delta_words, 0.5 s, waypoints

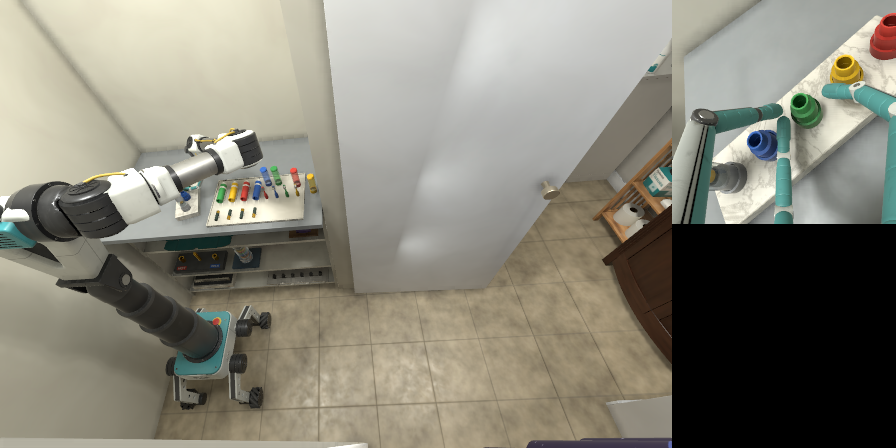R -778 925 938, -78 62 0, 54 68 50, 33, tips 0 -8 200, 45 26 199, -8 4 200. Base. Camera 998, -8 81 59, 100 9 0

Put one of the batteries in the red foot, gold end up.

R right 100 up 80 near 30 tipnear 2 tipright 11t500500500i500500500m500500500 B500500500
